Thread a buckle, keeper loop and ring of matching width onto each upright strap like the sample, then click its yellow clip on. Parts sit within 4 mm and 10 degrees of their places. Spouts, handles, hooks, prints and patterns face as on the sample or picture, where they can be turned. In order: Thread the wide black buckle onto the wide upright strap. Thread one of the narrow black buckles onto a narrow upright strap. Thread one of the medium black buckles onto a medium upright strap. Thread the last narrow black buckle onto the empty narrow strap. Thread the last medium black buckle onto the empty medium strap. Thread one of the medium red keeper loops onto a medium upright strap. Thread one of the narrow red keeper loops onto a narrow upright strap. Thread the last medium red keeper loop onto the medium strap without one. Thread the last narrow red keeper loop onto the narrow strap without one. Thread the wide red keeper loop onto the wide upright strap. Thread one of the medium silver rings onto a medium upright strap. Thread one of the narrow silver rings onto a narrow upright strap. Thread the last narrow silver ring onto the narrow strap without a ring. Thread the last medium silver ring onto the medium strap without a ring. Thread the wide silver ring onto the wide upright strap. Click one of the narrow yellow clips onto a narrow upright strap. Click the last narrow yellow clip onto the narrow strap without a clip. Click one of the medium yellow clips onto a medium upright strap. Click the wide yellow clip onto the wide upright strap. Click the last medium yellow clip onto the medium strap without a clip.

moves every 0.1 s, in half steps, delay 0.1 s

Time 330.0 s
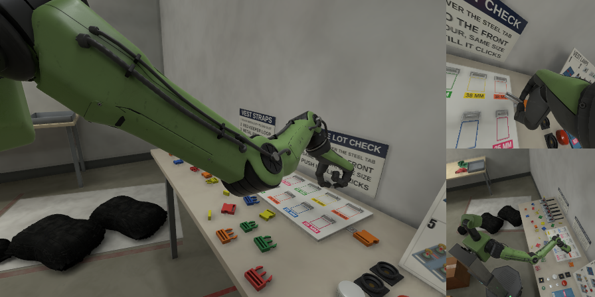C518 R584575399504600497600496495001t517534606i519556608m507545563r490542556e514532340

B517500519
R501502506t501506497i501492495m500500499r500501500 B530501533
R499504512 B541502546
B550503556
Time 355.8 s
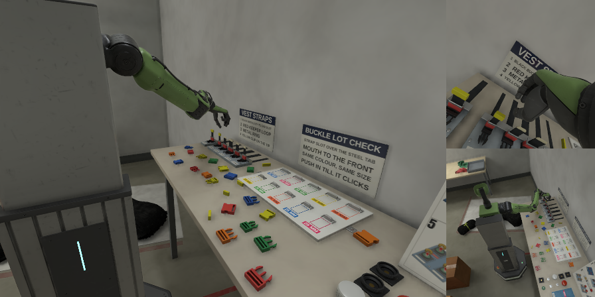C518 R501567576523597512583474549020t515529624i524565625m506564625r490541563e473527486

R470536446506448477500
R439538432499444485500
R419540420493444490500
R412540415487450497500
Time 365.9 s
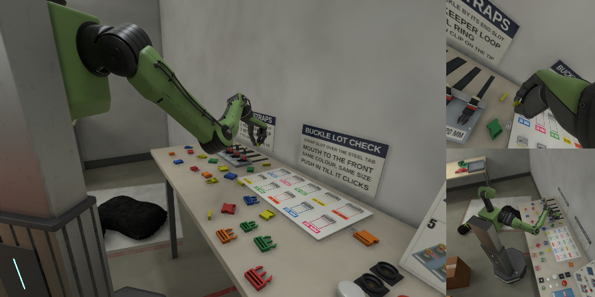C518 R541570500506600499593495537003t515536624i524554625m506554625r490543556e496543422

hold
B502500506
B506500520
B511500534
R496502506 B513500538
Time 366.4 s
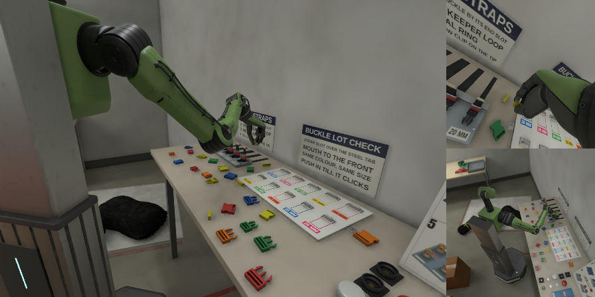C518 R539569504506600499592494539003t515536624i524554625m506554625r490543556e495543425

B510500529
hold
R503496492
hold
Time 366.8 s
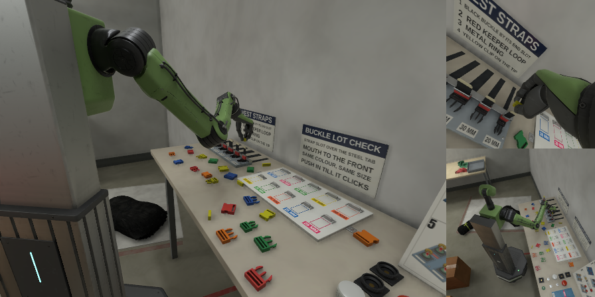C518 R528570521506600499588495547003t515536624i524554625m506554625r490543556e492543437

hold
hold
hold
hold
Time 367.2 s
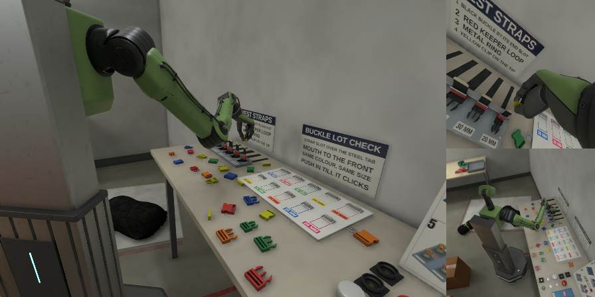C518 R529570519506600500588495547003t515536624i524554625m506554625r490543556e492543437

hold
hold
hold
R500510500
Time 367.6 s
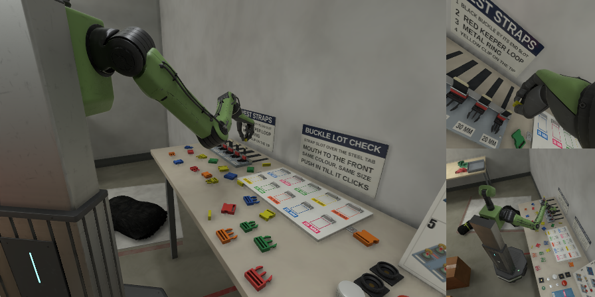C518 R529570519506600500588495547003t515536624i524554625m506554625r490543556e492543437

R501520497500498500500
R501526497
R499524498
R499514498
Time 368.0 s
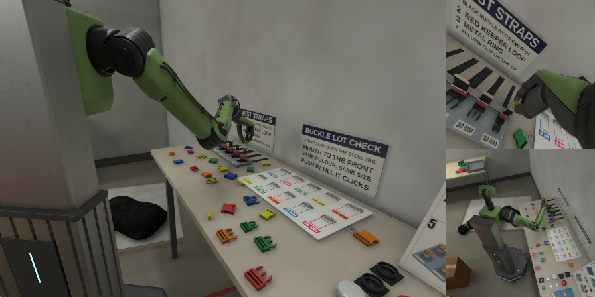C518 R530573519506600500588495548003t515536624i524554625m506554625r490543556e492544436

R500504500502500499500
hold
hold
hold
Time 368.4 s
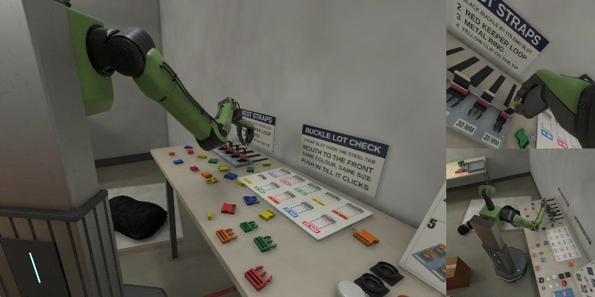C518 R530575519506600501588494548003t515536624i524554625m506554625r490543556e492544435

R499504503500498500500
R499510503
R499512503
R500514500499500503500
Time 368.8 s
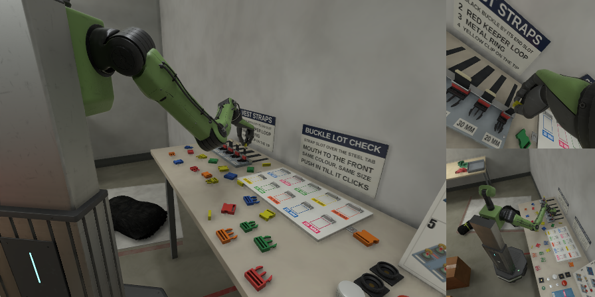C518 R530577519506600501587494549003t515536624i524554625m506554625r490543556e491545435

R500516500
R500516500
R500518500
R500518500501500502500
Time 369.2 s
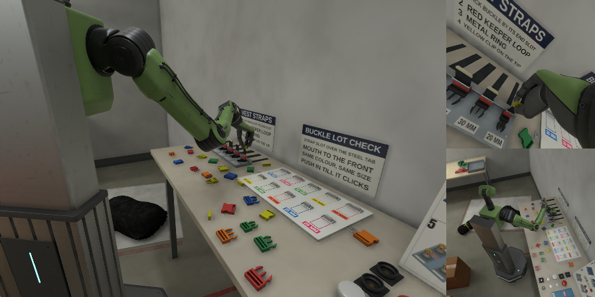C518 R530580519505600500587495549003t514536624i524554625m506554625r490543556e491545435

R500516500t504521492m500490496
hold
hold
hold
hold
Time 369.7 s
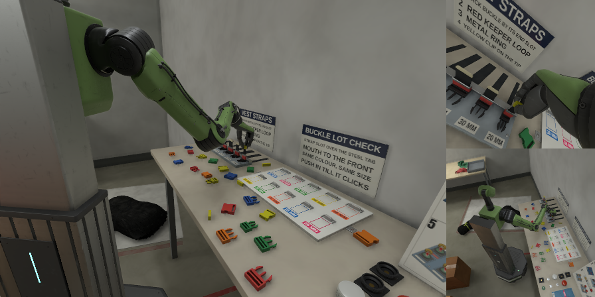C518 R530580519505600501587495548003t515536624i524554625m507554625r490543556e490545435

R500510500498500501500
R500504500
R501500502
R501496502
R500494500500500500500
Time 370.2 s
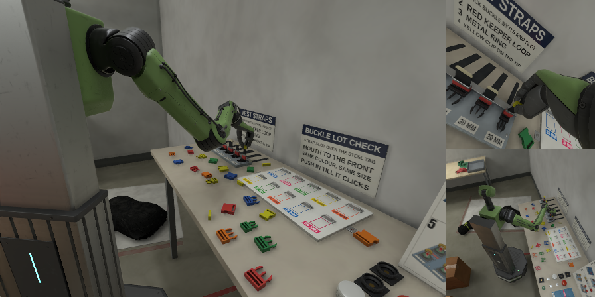C518 R530580519505600500587496548003t515536624i524554625m507554626r490543556e491545435

hold
R499496503
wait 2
R499498503t502511496i498495498m499495497
R499500503t500501500i500500501m500499500
Rt500499500i500502500m500502500
R498496501t500498500i501503500m500503500
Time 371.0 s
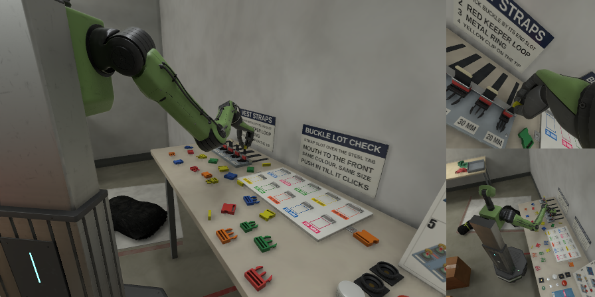C518 R530579519505600500587496548006t515534625i524555626m507554626r490543556e491545435

R498480501499500498500t501497500i501505500m500504500
R500462496499504498500t501494500i500508500m500510500r500499502
R502454470504518498500t500495500m500508500r500498506
R505456439507536501500t500499500r500497507
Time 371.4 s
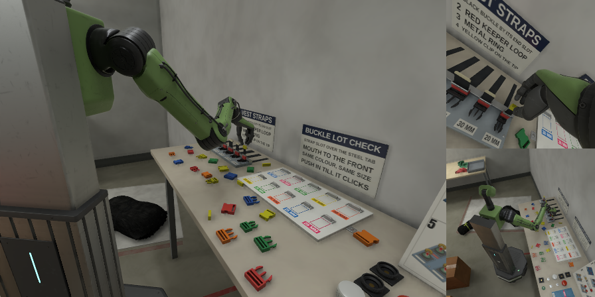C518 R530574518506600500589495546017t515529625i525561625m507561626r490543557e491544435

R504474411512552501500m499501499r500498507
R503492395516562501500r500499505
R499500388521566496500
R496502390521564494500
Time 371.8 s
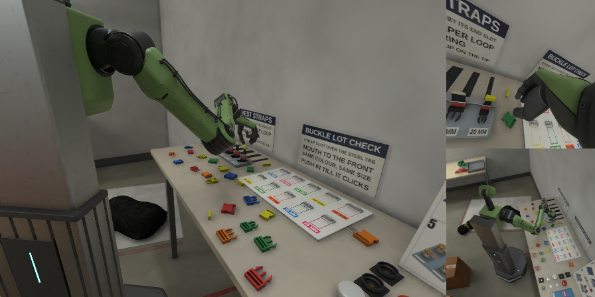C518 R530569499508599509599492506019t515529625i524564625m506564625r490540565e498543423

R493502398521556492500
R493502412518548491500
R494502436514536493500
R497500459511522495500
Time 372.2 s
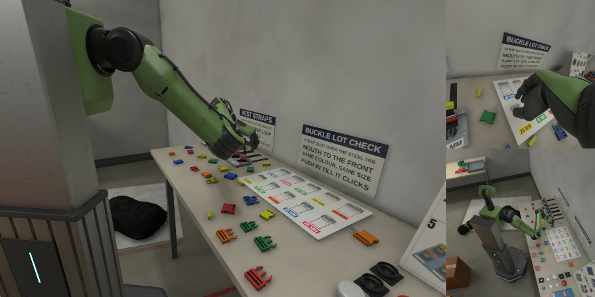C518 R529569479520596519593488466019t515530625i524564625m506564625r490540566e503541407

R499500480504510495500
hold
hold
hold
B498500501
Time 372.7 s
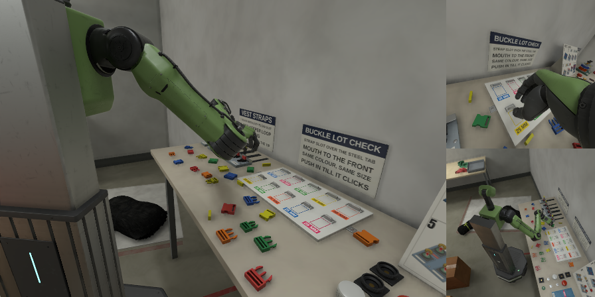C518 R529569475523595521590487459019t515530625i524564625m506564625r490540566e505539403

B493500504
R499500498 B485500509
B476500513
B468500516
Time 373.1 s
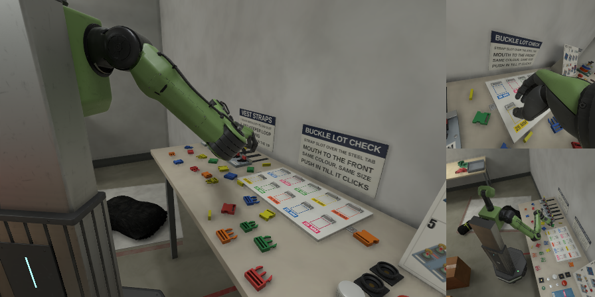C518 R527569474523595521591487462019t515530625i524564625m506564625r490540566e504539401

B461499520
R499498498500500500500 B455499525
B449499528
B444499531
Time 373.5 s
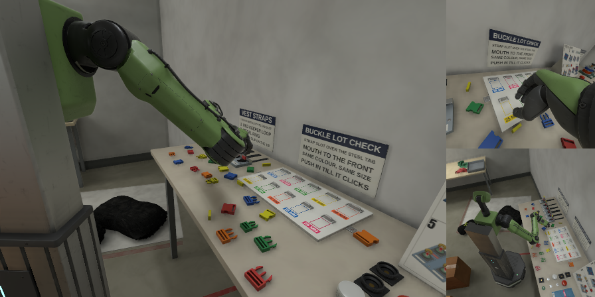C518 R520569465521595523594487468019t515530625i524564625m506564625r490540566e502539392

B440498536
B436498539
B433498539
R500500500 B431498540
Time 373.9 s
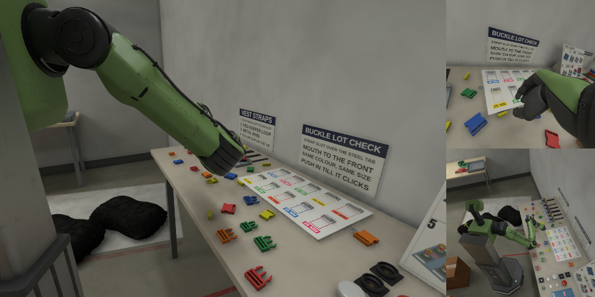C518 R510569450519595525597487479019t515530625i524564625m506564625r490540566e501540377

B430497542
B431497541
B432497539
B434498537
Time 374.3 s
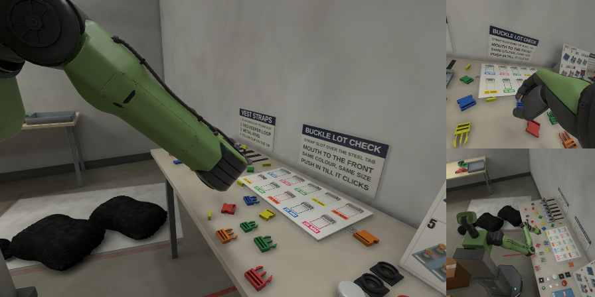C518 R501569433515595527599487491019t515530625i524564625m506564625r490540566e501540359

B437498536
B442498535
B447498532
B452498528
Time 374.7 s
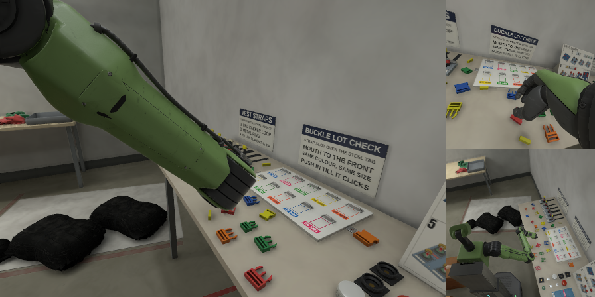C518 R494569417512595529599487503019t515530625i524564625m506564625r490540566e503540343

B458499524
B465499519
B472499515
R499502503 B480499512
